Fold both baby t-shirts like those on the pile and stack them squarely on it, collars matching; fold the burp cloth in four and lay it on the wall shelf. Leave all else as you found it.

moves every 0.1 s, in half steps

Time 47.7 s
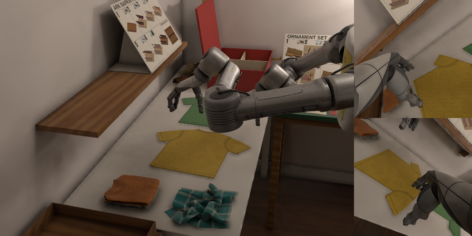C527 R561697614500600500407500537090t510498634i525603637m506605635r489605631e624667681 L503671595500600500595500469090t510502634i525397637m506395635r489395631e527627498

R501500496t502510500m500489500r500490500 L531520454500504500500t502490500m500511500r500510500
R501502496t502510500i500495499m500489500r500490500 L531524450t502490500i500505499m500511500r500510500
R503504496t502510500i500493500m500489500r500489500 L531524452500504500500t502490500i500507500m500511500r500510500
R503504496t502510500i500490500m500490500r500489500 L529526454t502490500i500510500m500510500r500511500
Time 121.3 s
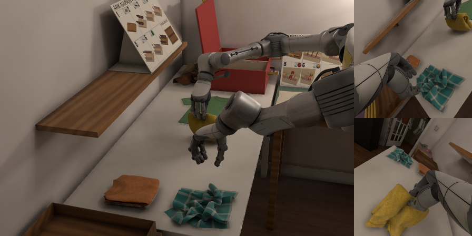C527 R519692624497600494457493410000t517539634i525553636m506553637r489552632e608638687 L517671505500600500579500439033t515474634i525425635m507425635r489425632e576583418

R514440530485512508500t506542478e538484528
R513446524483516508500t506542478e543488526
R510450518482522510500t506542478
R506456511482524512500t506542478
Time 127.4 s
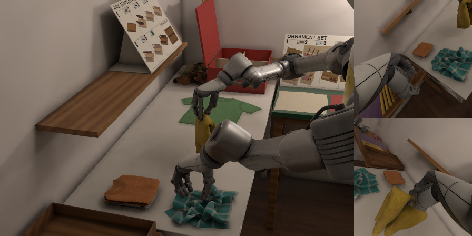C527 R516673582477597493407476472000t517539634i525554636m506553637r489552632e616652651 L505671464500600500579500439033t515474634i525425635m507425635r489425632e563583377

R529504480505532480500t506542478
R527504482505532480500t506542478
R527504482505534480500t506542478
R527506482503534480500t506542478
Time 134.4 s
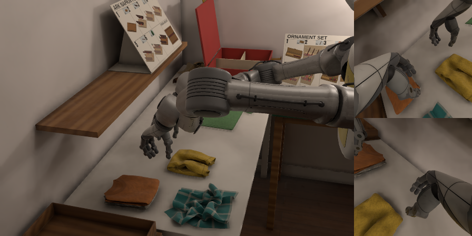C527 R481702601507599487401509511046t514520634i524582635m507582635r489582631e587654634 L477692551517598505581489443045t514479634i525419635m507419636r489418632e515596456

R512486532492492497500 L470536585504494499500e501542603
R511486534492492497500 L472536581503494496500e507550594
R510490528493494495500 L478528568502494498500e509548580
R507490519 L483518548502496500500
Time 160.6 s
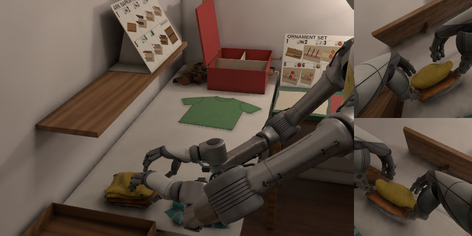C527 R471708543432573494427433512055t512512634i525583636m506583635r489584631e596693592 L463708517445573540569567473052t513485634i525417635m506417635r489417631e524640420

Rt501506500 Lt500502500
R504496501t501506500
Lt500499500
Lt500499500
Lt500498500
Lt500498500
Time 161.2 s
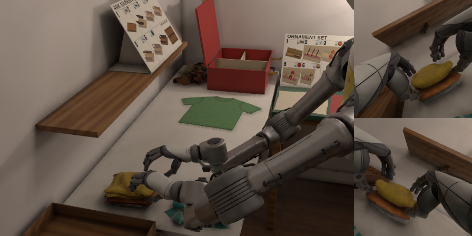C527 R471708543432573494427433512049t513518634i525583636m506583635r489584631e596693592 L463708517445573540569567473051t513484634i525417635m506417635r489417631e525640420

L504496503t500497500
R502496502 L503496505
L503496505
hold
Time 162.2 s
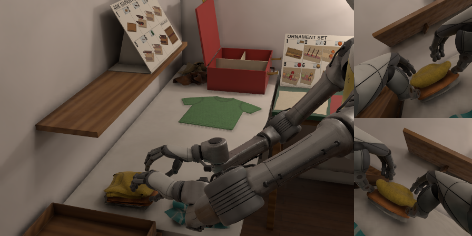C527 R473708543432573494427433512049t513518634i525583636m506583635r489584631e598694593 L465708517445573540569567473049t513482634i525417635m506417635r489417631e525640419

R537486497499502492500 L535484483495498491500e501474482
R536476499500504484500 L533476481492498487500e499462480
R532468505501504478500 L527468482486496482500e497450481
R525462508502504472500 L516462486483496477500e494440487
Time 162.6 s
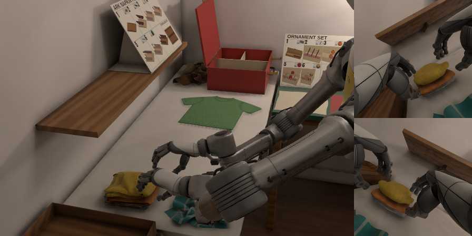C527 R480704543440580495421441514048t513518634i525583636m506583635r489584631e599693596 L472704513452580535575559471049t513482634i525417635m506417635r489417631e525632414

R518458513500504470500 L510458489483496475500e491430495
R516456516501504468500 L505456491483498475500e490424501
R514456518500504470500 L503456492483500475500e489420508
R511454520500504470500 L501454494483500475500
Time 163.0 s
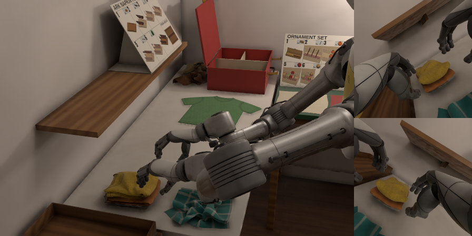C527 R484696546458591496410459516048t513519634i525583636m506583635r489584631e592687600 L473696510466591525585541466049t513482634i525417635m506417635r489417631e523617413

R509456520502504472500 L501456496485500478500
R508464517501502476500 L500464498486500482500
R504474513500502484500 L502474500490500486500
R503486508499502492500e481484505 L502484500
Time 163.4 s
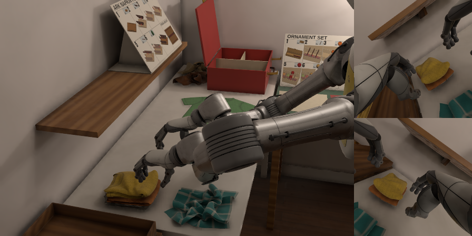C527 R485690550473596497405474518048t513519634i525583636m506583635r489584631e585680601 L473690509479596517589526463049t513482634i525417635m506417635r489417631e523604415

L502492502498500498500
hold
hold
R495500495498498498500 L497500504501502496500
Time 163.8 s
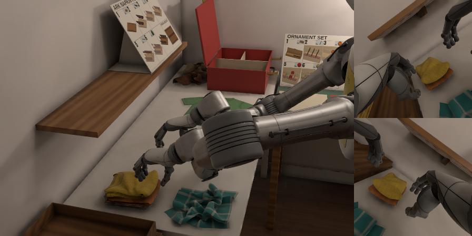C527 R485689550475597497405475518048t513519634i525583636m506583635r489584631e584680602 L473689509480597516590524463049t513482634i525417635m506417635r489417631e523603416

R485504490495494495500 L493504509501504492500
R476508482491492491500 L486508516504508488500
R471514478488492488500 L483514522504510484500
R469520475486492488500 L483520522503508482500
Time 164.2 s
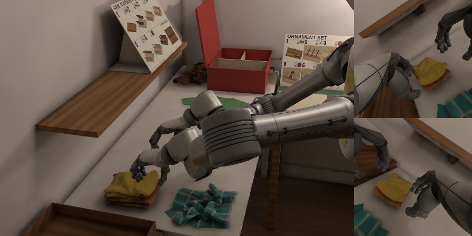C527 R481691546481598491403483515048t513519634i525583636m506583635r489584631e580677599 L471691512489598519589518459049t513482634i525417635m506417635r489417631e522603418

R471526476488492488500 L485526520500506484500
R479532479492494487500 L491532519498504484500e484500544
R487538480494498485500 L497536518496502485500e483500548
R492542485496500485500e481482489 L502540516496502487500e483504548
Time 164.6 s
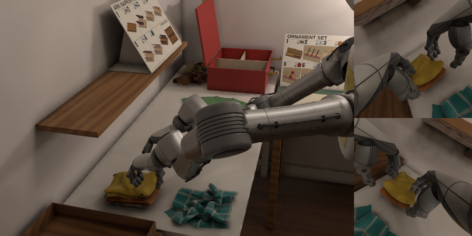C527 R476698541492598484401494511048t513519634i525583636m506583635r489584631e576675594 L469698516502598518589506456049t513482634i525417635m506417635r489417631e519603426

R497544490498500488500e484478502 L504544513495500489500e486514544
R502546498e495492503 L505546507495500493500e490528529
R506544499e507508497 L508544503e494540513
R508536499 L508536497e497540504
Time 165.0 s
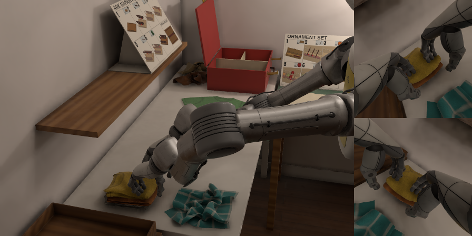C527 R476708539498599483401500511048t513519634i525583636m506583635r489584631e575674594 L469708517508599515589500455049t513482634i525417635m506417635r489417631e517607431

R508524499 L508526497e498530500
R508514499 L507514497e500520502
Rm500499500 L504508499e497508504
Le497506506
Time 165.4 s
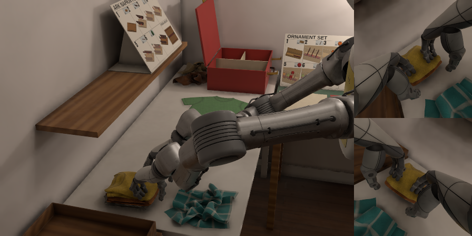C527 R477711539497599483401499511049t513519634i525583636m506584635r489584631e577676594 L470711517507599516589501455049t513482634i525417635m506417635r489417631e517611430

Ri500500499 Lm500500501
R502504502
R504494503 L504496499
R504482503m500498501 L505484497
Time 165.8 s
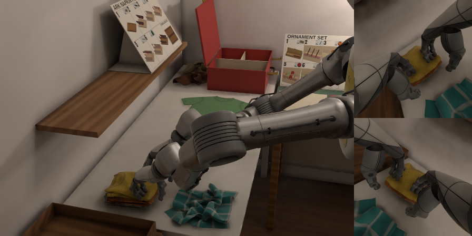C527 R477711539497599483401499511049t513519634i525583635m506584635r489584631e577675594 L470710517507599516589501455049t513482634i525417635m507417635r489417631e517610430

R506464503 L505466495
R510446503 L507446495
R517438509i500500501 L511438494500498500500e504446501
R522440517504502501500m500501500 L515440492497498504500
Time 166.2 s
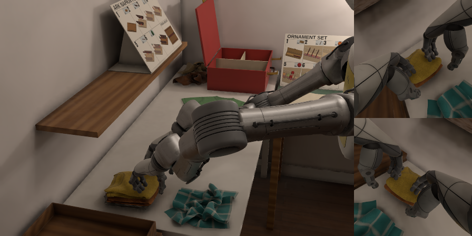C527 R478702540497599483401499512048t513519634i525583635m506582636r489584631e576673596 L471702515507598516590501456049t513482634i525417635m506417636r489417631e518602428

R525444526506504503500 L516446490495496505500
R526452530508506503500 L514452488495494507500
R529460537510506503500 L516458490495494507500
R531464539512506504500 L516464488493494509500
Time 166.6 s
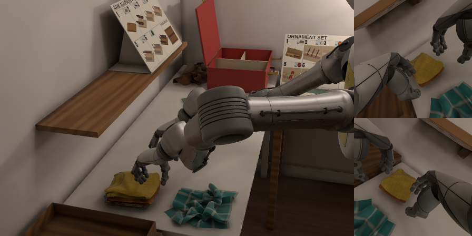C527 R483692546494599488401496515048t513519634i525583636m506583636r489584631e577672602 L473692513501599513591504459049t513482634i525417635m506417636r489417631e520594425

R529470537510506503500e506492529 L516472490493494509500
R522480527508506501500 L513480494495496507500
R514490516 L508488497497498504500
R505496505502500500500
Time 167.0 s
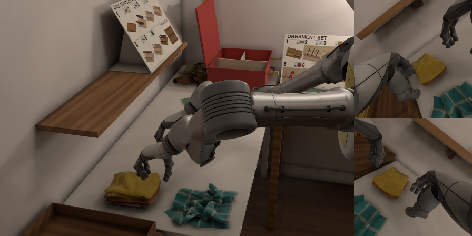C527 R487688552492599494402493519048t513519634i525583636m506583636r489584631e578671606 L475688511496599510592507462049t513482634i525417635m506417636r489417631e521591424

hold
hold
L502498500
B502496496
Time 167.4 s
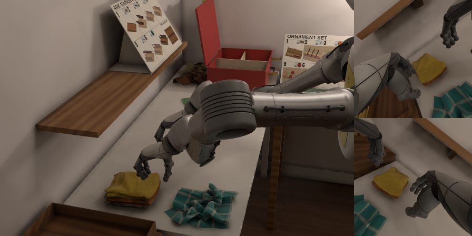C527 R487688552492599494402493518048t513519634i525583636m506583636r489584631e578671606 L475688511496599510592507462049t513482634i525417635m506417636r489417631e521591424

B506489487
B511479476
B515469466
R503500510 B519459456
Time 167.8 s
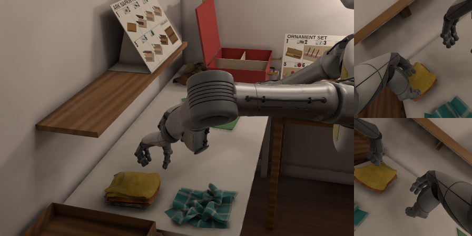C527 R490688575492600495404493526048t513519634i525583636m506583636r489584631e583671619 L474688535497599510589507455049t513482634i525417635m506417636r489417631e515591441

B522451448
B525445441
B527441435
B528437431
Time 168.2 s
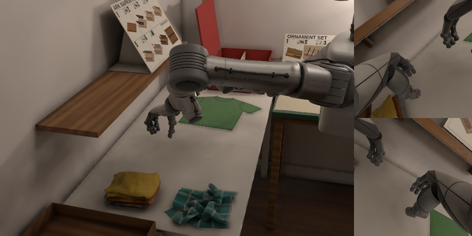C527 R502688627491600496410493542048t513519634i525583636m506583636r489584631e601671652 L480688590499599510580507440049t513482634i525417635m506417636r489417631e504591487

B528435430
B528436431
B527438432
B526442436
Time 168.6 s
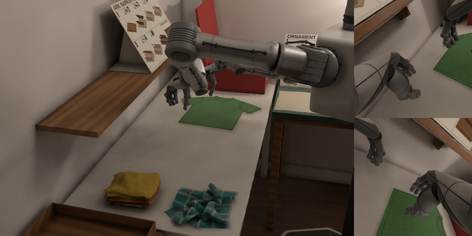C527 R527688682490599498420493559048t513519634i525583636m506583636r489584631e629671688 L498688650501599510566507425049t513482634i525417635m506417636r489417631e501591545

B524447442
B521454450
B517462459
B514472469
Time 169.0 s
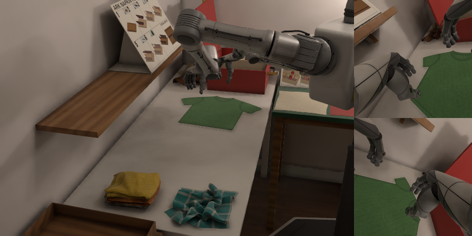C527 R548688714490599499427493568048t513519634i525583636m506583636r489584631e654671710 L516688686502600510556507418049t513482634i525417635m506417636r489417631e507591587

B509482479
B504492490
hold
hold
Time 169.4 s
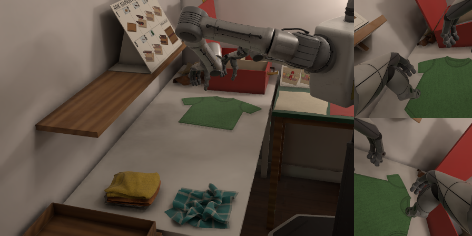C527 R555687722490599500430493571048t513519634i525583636m506583636r489584631e661671715 L522688696502599510553507416049t513482634i525417635m506417636r489417631e509591598

hold
hold
hold
hold
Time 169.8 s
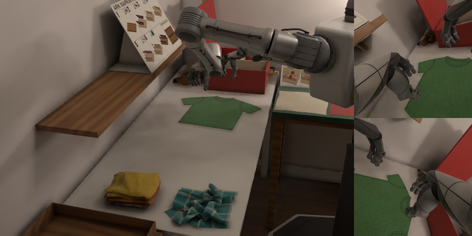C527 R555688723490599500430493571048t513519634i525583636m506583636r489584631e661671715 L522688696502599510553507416049t513482634i525417635m506417636r489417631e509591598

hold
R509500495500492500500t500501500i500497500m500498500r500499500 L503502508500504502500t500499500i500501500m500502500r500501500
R515504494502484498500t500503499m500498499r500497500 L503508521498510502500t500498500m500501500r500503500
R523508495503476496500t501509499i500494499m500497499 L503516535497516504500t501490499i500505499m500503499
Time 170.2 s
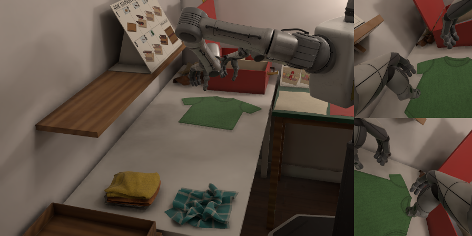C527 R557688721491600500425493566044t514521634i525580636m506581635r489582631e663671715 L521689698502600509549507413046t514480634i525418635m506418636r489418631e510592600

R527510492503468496500t500501500i500499500m500499500 L502518543497518504500t500498500i500502500m500502500
R530512490503464496500i500501500 L502522545497520504500t500494499i500504499m500503499
R530514490503464496500 L502522545497520504500t499503500i500499500m500500501
R530516490502464498500t500499500 L500522542497518504500m500499500
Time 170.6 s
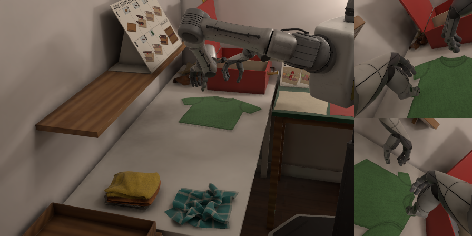C527 R562691720494600501411494545043t514521634i525580636m506581636r489581631e671670719 L521694708501600506536505407040t514476634i525421635m506420635r489419631e512595608

R528518490502464498500 L500522542497518504500i500498501
R528520490502464498500 L500522540497518504500
R528520490502464498500 L500522540499516504500
R529522492500464500500 L499522538500516502500
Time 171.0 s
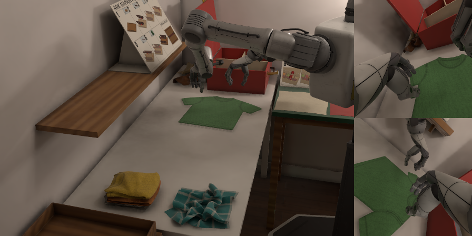C527 R568696718495600502402494520043t514521634i525580636m506581636r489581631e679669722 L521699717499600504524504403043t514479634i525420636m506419635r489419631e515598617

R527522492500464500500 L499524538500516500500
R527524492500464500500 L499524536498514500500
R529524494498462500500 L499524532498514502500
R532526501498462500500 L500522528498512502500
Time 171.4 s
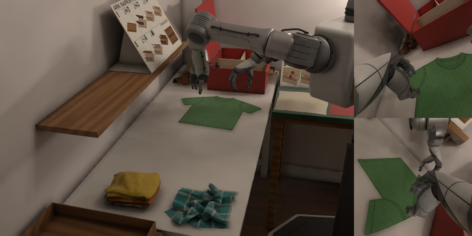C527 R573701717494600500400494493043t514521634i525580636m506581636r489581631e687666725 L520705724499600502513502401043t514479634i525420636m506419635r489419631e520601626

R532528503498464500500 L498524526498512500500
R532532505500464500500 L498524526498510500500
R531534507500464500500 L496524526500510500500
R527536506498464500500 L497526532500512500500
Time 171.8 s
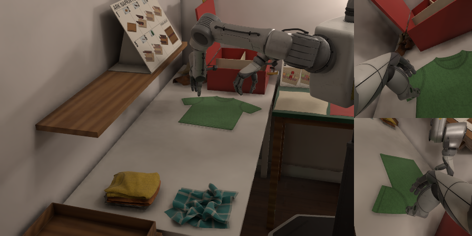C527 R580708718495600499405495468043t514521634i525580636m506581636r489581631e693662728 L519710730500600501506501400043t514479634i525420636m506419635r489419631e525605634

R522540503498464500500 L495532538498512500500
R516542500500466500500 L493534549500512502500
R510542497500472502500 L493532560502510502500e561586555
R505532495498480502500 L496524554502508500500e547606535
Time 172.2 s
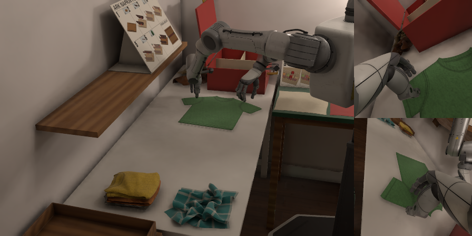C527 R582717718494600497415493448043t514521634i525580636m506581636r489581631e693660729 L518718741500600500497500400043t514479634i525420636m506419635r489419631e536616645

R501524492498486500500 L497518538500506500500e538608516
Re488496502 L496508516e524572501
R501502496500498500500
hold
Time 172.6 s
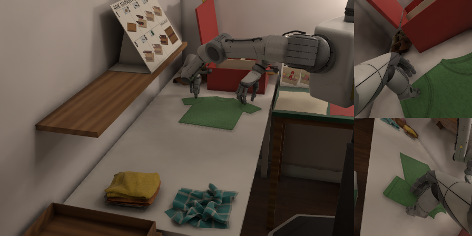C527 R582720717494600496418493444043t514521634i525580636m506581636r489581631e691660729 L517720745500600499495499400043t514479634i525420636m506419635r489419631e540628647

hold
hold
hold
R498498498 L501498492
L501498490
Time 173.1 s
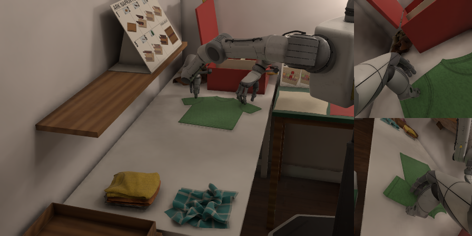C527 R582720718494600496418493444043t514521634i525580636m506581636r489581631e691660729 L517720745500600500495500400043t514479634i525420636m506419635r489419631e540628647

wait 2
L501496494
hold
R501500496 L501498494
R501502496 L503500494
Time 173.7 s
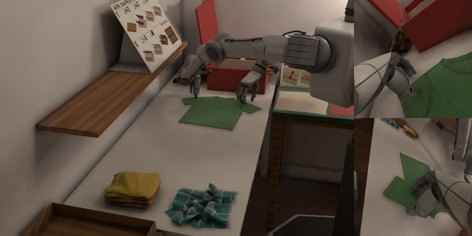C527 R582720717494600496418493444043t514521634i525580636m506581636r489581631e691660729 L517720745500600500495500400043t514479634i525420636m506419635r489419631e540628647

R500506498 L503504494
R500508498 L503508494e508532497
R500510498 L501510494e509538495
R500512498 L501510494e511538495
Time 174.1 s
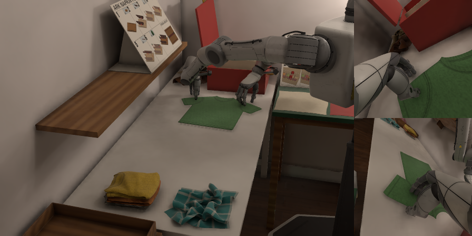C527 R582722717494600496418493444043t514521634i525580636m506581636r489581631e691661728 L517722745500600500495500400043t514479634i525420636m506419635r489419631e540631646

R500510498 L503508494e510534497
R500508498 L503508494e511532495
L503504494e510528497
R502506498 Le508520497
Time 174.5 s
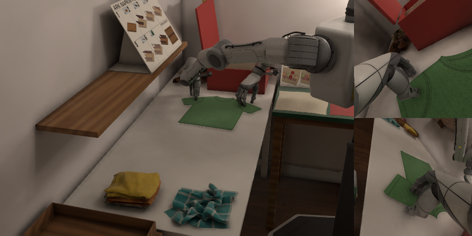C527 R582723717494600496418493444043t514521634i525580636m506581636r489581631e690662728 L517723745500600500495500400043t514479634i525420636m506419635r489419631e541635646

Lt500500501
Rt500500501
hold
R500506498t500502501i500496500m500496500r500497500 Lt500498500i500504500m500503500r500503500
R499506496t501505500i500494500m500495500r500495500 Lt501495500i500506500m500505500r500505500
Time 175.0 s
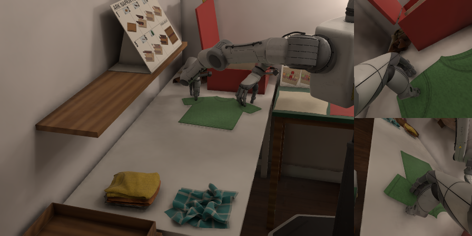C527 R582723717495600497417494444040t514522634i525578636m506579636r489579631e690662728 L517723745500600499495499400041t514478634i525422636m506421635r489421631e541635646

R497506495m500494500r500495500 L501504492
R495508493t501506500i500494500m500494500r500495500 Lt501495500i500506500m500505500r500505500e499512494
R495508493i500494500m500494500r500495500 L501504492502500500500t501495500i500506500m500505500r500505500e497514492
R495508493t501507500i500494500m500494500r500495500 L501504492t501494500i500506500m500505500r500505500e499516492
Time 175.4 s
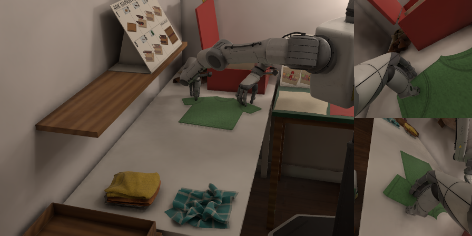C527 R581723717495600497417494444033t514521635i525570636m506571636r489573631e689662728 L517723744500600500495500400030t514475635i525430636m506428635r489428631e540635645

R495508493t501508500i500494500m500494500r500495500 L501504492t501494500i500506500m500505500r500505500e501516494
R495508493t502509500i500494500m500494500r500495500 L501504492t501494500i500506500m500505500r500505500e501516494
R495508493t502511499i500494500m500494500r500495500 L501504492t501493500i500506500m500505500r500505500e499514496
R495508493t502512499i500494500m500494500r500495500 L501504492t501493500i500506500m500505500r500505500e501514496
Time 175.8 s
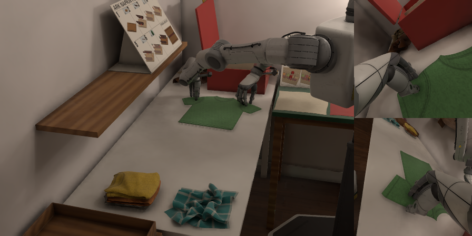C527 R581723717495600497417494444022t514525635i525563636m506563636r489566631e689662728 L517723743500600500495500400019t515470635i525437636m506434635r489434631e539635644

R495508491t502511499i500494500m500494500r500495500 L503504492t501493499i500506499m500505500r500505500e501516496
R495508491t502509499i500494499m500494499r500495500 Lt501492499i500506499m500505500r500505500e502516498
R495508491t501508499i500493499m500494499r500495500 L503504492t501493500i500506500m500505500r500505500
R495508493t502509499i500494499m500494499r500495500 Lt501494500m500505500r500505500
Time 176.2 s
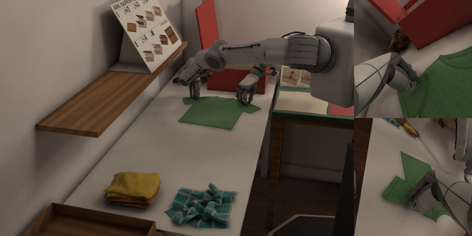C527 R580723716495600497418494444008t515532635i525555635m506556635r489560631e688662727 L517723743500600500495500400005t516463635i525444636m506440635r489440631e538635643

R495506493m500495500r500495500 L501504494t501494500i500505499m500505500r500505500e503520496
R495506493t501508499i500497499m500496500r500495500 L501504492t501493500i500505499m500505500r500505500e501522496
R495506493t501507500r500495500 Lt501497499m500506500r500505500
R495506493t501507500r500495500 L501506492m500506499r500504500
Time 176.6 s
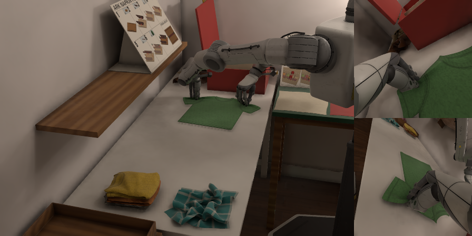C527 R579723715494600496417493444000t516536635i525552634m506552635r489554632e687662727 L517723742500600500495500400000t517461635i526446636m506445637r489447631e537635642

Rt501508499 L501506492t502481494i497509497m500505497r500503500
R495508493t502510499 L501504490t504466486i495516493m499508495
Rt502510499 Lt506454476i493523488m499512492
Rt502510499 Lt506456476i494525487
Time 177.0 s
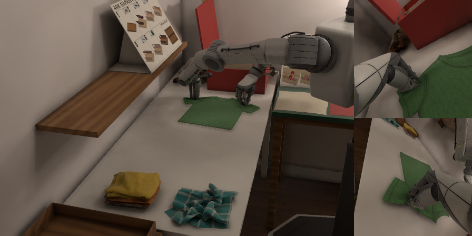C527 R578723715494600496417493444000t516539636i526552634m507552636r489551632e686662727 L517723742500600500495500400000t517458635i524444636m508445636r489449631e536634642

R499508496t502511499i499502501 Lt506457476
Rt503521493i498494498m500494497 Lt506458477
Rt505537483i495485493m499490494 Lt506458477
Rt507547473i494477488m498486492 Lt506458477
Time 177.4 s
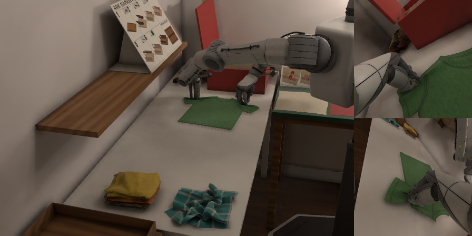C527 R578723714494600496418493444000t518550634i528551635m507549634r489551632e686663727 L517723742500600500495500400000t517457635i525445636m509445636r489449631e536634642

R501502496t506540476i492480490 L501502494t506458477
R503494494502498498500t505536478 L503496490503502505500t506458477
R503486492503494496500t504535479i491477488 L506486487505504507500t506458477i493526487
R503474490503492496500t504535479i491476488 L509474481509504509500t506458477
